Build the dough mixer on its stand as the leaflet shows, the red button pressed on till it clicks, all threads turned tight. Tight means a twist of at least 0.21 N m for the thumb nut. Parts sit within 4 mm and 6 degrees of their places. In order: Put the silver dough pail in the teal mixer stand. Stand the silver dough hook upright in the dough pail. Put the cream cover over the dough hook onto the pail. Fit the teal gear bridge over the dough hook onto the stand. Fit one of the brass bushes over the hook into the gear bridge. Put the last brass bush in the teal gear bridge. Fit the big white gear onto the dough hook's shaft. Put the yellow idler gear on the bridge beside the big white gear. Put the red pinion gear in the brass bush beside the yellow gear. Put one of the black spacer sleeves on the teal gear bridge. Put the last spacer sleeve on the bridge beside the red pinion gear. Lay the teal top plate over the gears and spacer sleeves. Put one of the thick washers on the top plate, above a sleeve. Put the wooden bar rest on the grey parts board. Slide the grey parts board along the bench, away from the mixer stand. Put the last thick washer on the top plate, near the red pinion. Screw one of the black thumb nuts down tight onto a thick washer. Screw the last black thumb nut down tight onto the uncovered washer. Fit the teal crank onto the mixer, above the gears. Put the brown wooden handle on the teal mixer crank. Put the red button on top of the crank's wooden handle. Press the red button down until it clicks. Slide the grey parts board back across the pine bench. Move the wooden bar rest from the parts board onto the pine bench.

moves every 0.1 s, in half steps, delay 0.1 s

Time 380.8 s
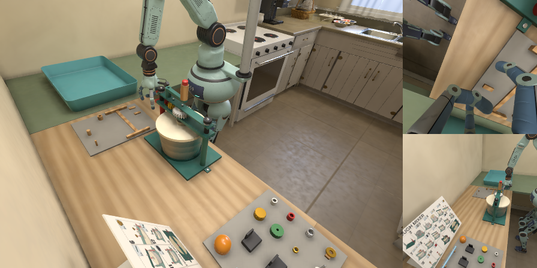C540 R443647487502600502425503434085t500528602i553531647m447531646e466503504

R500514500
R500528502t500500499
R500546502t500499498
R500556502
R500550502
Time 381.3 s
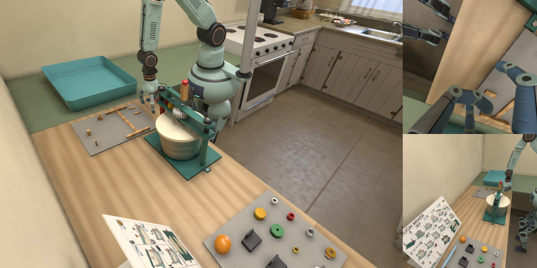C540 R443656487503600502425504434084t500528601i553531647m447531646e460510500

R500536500
R500522500
R500512500t500500501
R496506498t500501502
R492502494500498500500
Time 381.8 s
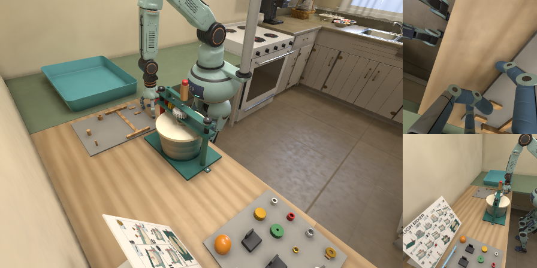C540 R443662487502600502425503434084t500528601i553531647m447531646e457515497

R488500490
R486500486
R478500480
R468500472t500500499i501503500m500503501
R460500466t500499498i502505499m500505500
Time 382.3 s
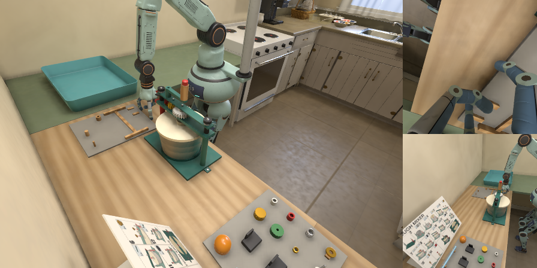C540 R438662483503600502426504433084t500529603i553529647m447529647e457516496

R456500462500498500500i502507499m501507500
R454500458i502508499m500508499
R452500458i502507499m500508499
R452500458i501504500m498506499
R454500460500498500500t500500501i500500501m497502499
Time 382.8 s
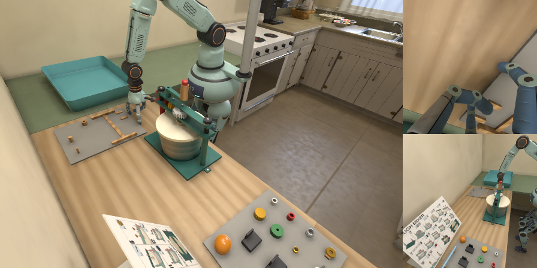C540 R426662473503600503426504433087t500528601i554535646m448534647e454521494

R460500466i499496501m496498499
R470502474t500501502i498492501m496494499
R480502482i497490500m497493499
R488502488m499495500
R492502494t500500498i497499499m501500501
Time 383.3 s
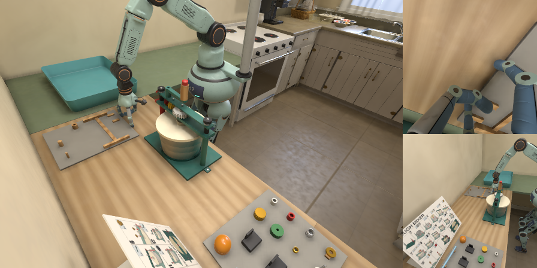C540 R418662465503600503427504432083t500529603i553524647m444525646e452526492

Rt500499497i498507499m504506502
Ri499514499m506513502
R500500500i502519498m508517501
Ri504521498m507517500
Ri506516498m505512498
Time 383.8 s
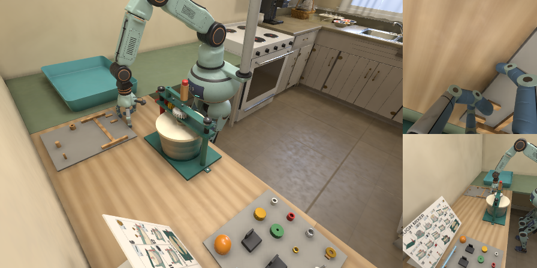C540 R418662466503600503427504432086t500528600i551536646m449536648e452526492

Rt500500501i507506500m500502498
Ri507493502m495490498
Rt500501502i505482502m492483498
Rm495489500
R502498502m498497501
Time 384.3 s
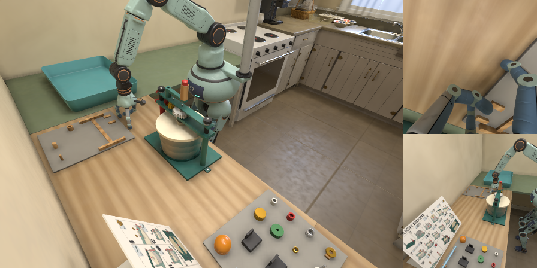C540 R417662465503600503427504432089t500528602i561530647m446529645e452526492

R504494504t500500501i500494501
R504482504t500499499i501495500m501502501
R500468502t500499498
R490450498500510502500i501498500
R478434496502524502500
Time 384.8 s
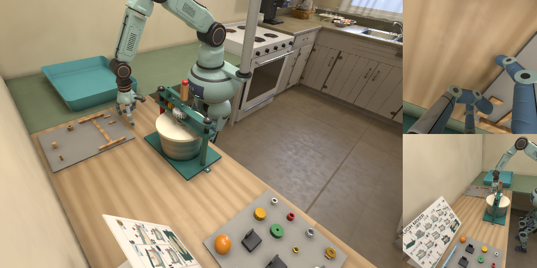C540 R418657466503600503426504433088t500528601i561523647m446531647e453523493

R452436490502546504500
R422448484502568506500
R398460480504578508500t500500501
R386472478504580510500
R382482476502582510500t500501502
